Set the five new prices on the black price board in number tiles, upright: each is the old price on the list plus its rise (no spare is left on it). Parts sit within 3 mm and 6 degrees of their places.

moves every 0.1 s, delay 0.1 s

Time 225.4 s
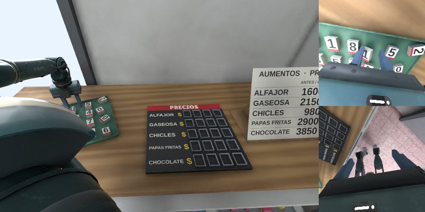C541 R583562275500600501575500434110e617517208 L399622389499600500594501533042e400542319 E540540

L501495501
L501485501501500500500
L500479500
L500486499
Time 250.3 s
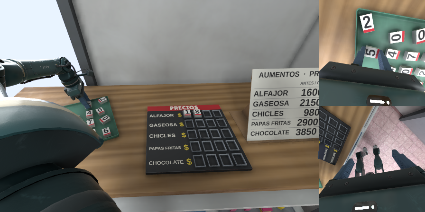C541 R583563275500600500575500434110e617518208 L413622395520598506530500405037e402543321 E540540

L508486499
L518490498
L534491497500502500500
L549492495500503500500
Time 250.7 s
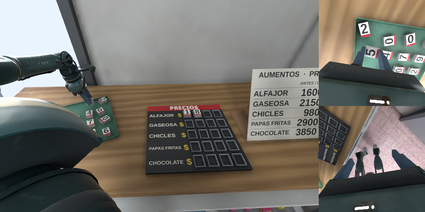C541 R583563275500600500575500434110e617518208 L418616394520598506530500405037e401542320 E540540

L559492494500504500500
L563493494500504499500
L564495493500504499500
L563496493499503500500
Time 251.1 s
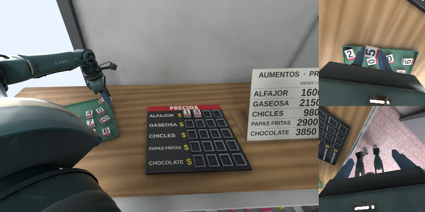C541 R583563275500600500575500434110e617518208 L444613392520598505524500403037e403542322 E540540

Re500500500 L563497493499503500500e520505519
L563499493500504499500
L563498494501504499500
L563500493500504500500
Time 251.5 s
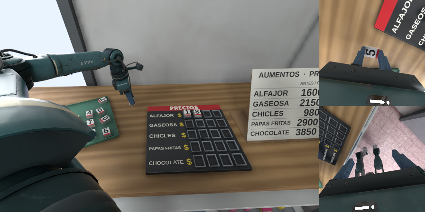C541 R583563275500600500575500434110e617518208 L472612388521598504519500402037e411545329 E540540

L564499493500504500500
L564499493500503499500
L563499494500503499500e542504519
L562500494500504500500e546503517
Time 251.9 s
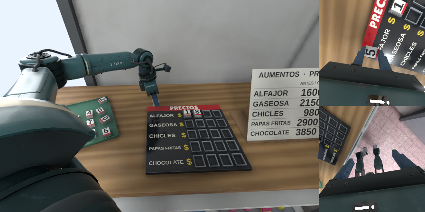C541 R583563275500600500575500434110e617518208 L500612385521598502514499401037e427548338 E540540

L563501493500504500500e548502514
L563502493500503500500
L563503493501503500500
L562505493501504499500
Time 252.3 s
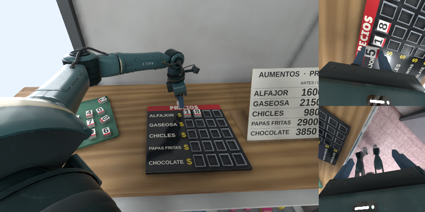C541 R583563275500600500575500434110e617518208 L528612382521598501508499400037e449549344 E540540

L557507494500504499500
L550507495500503500500
L535508496
L521508498
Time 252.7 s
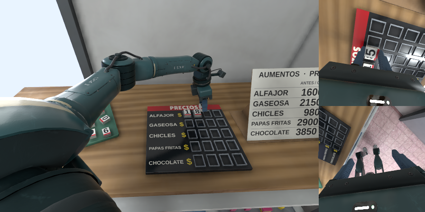C541 R583563275500600500575500434110e617518208 L551615379521598500503499400037e473552343 E540540

L509505499500501499500
hold
L500500500500500500500
hold
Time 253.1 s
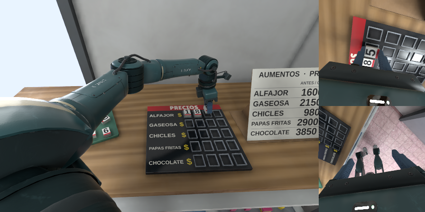C541 R583562275500600500575500434110e617518208 L555617378521598500502500400037e479553342 E540540

hold
L501503501
L502506501500499500500
L502509500
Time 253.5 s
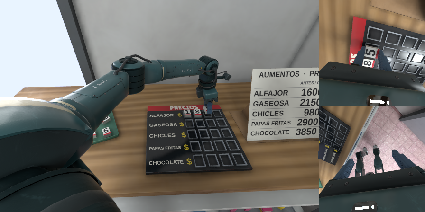C541 R583562275500600500575500434110e617518208 L555618379521598500503500400037e480553342 E540540

L500510500
L499509500
L500508500
L500506500
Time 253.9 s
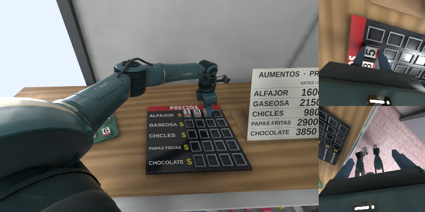C541 R583563275500600500575500434110e617518208 L556622379521598500503500400037e481555341 E540540

L500506500
hold
hold
hold
L500502501500500500510
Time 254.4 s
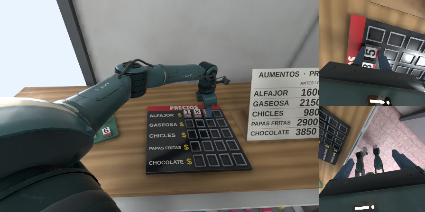C541 R583563275500600501575500434110e617518208 L556623379521598501503500400037e481556341 E540540

L500501501500500500509
hold
L500500498
L500496499
